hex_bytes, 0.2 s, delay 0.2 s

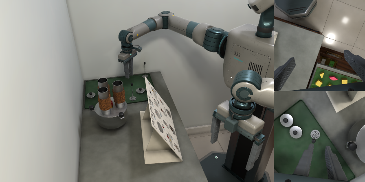R -94 841 1371, 0 100 0, -58 0 -82, 30. L 271 651 555, 0 100 0, 58 0 -82, 128. Base. Camera 1050, -3 58 82, 100 5 0

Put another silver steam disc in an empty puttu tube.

7F87F2842800800800C447FA7FF803800800800000800800800
